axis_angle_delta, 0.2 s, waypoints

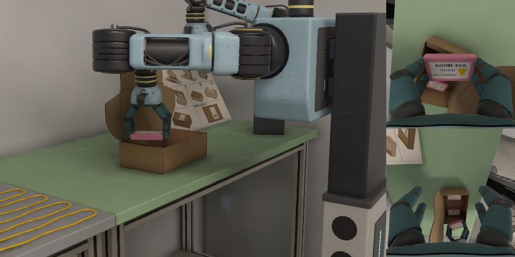R 491 -222 271, 0 -1 -100, -100 0 0, 102, tips 19 -59 131, 19 59 131, -19 59 131, -19 -59 132. L 455 79 108, 4 -9 -100, 90 43 0, 83, tips 18 49 131, 19 -50 132, -19 -50 132, -19 49 132. Base. Camera -430 1225 417, 53 -82 -20, -84 -54 0

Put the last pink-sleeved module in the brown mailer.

right position: -0.1 0.0 0.0; rotation: 0.98 -0.05 0.19 0.1; gripper: 10.1; thumb: 0.0 0.0 0.0; index: 0.0 0.0 0.0; middle: 0.0 0.0 0.0; ring: 0.0 -0.1 0.0
left position: 0.4 -7.4 -0.3; rotation: -0.02 -0.01 -1.00 19.0; gripper: 6.8; thumb: 0.0 -2.8 -0.2; index: 0.0 4.3 -0.5; middle: 0.0 4.4 -0.5; ring: 0.0 -4.2 -0.5
base: 0.0 0.0 0.0
